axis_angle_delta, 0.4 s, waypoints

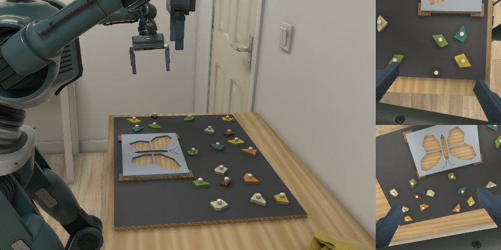R 416 -26 371, 0 0 -100, 0 100 0, 110. L 372 338 201, 6 -36 -93, -98 15 -13, 110. Base. Camera 281 -1110 571, 15 92 -37, 99 -14 4

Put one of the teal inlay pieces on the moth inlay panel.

right position: -0.2 0.2 -0.7; rotation: -0.05 1.00 0.01 0.6
left position: 3.7 -7.8 -5.2; rotation: 0.59 0.46 0.66 15.6
base: 0.0 0.0 0.0
